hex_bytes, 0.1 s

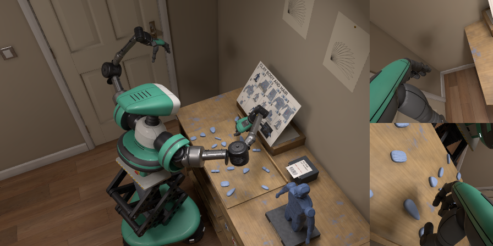R 208 1558 1300, 2 92 38, -93 15 -32, 20, tips 16 23 106, 17 71 107, 6 44 74, -10 40 66, -21 39 60. L -245 1214 1636, 0 100 0, -75 0 -67, 96, tips 15 12 123, 21 -106 124, 4 -106 125, -13 -107 122, -28 -104 102. Base. Camera 1633, -6 74 67, 100 9 0

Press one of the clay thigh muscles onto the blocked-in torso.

80C80F8407C785F8D2CAB800800800800800800800800800800800800800800800800800800800800800000800800800800800800800800800800800800800800800800800800
